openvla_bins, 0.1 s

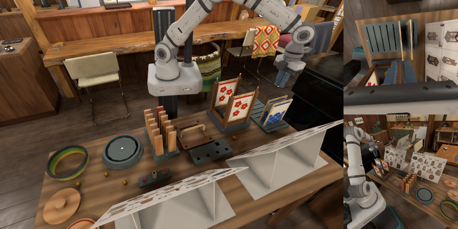R 512 -147 800, 2 75 66, 33 62 -71, 16. Base. Camera 693, -2 -74 -67

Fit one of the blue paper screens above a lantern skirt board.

135 137 139 128 128 128 36 128 128 128
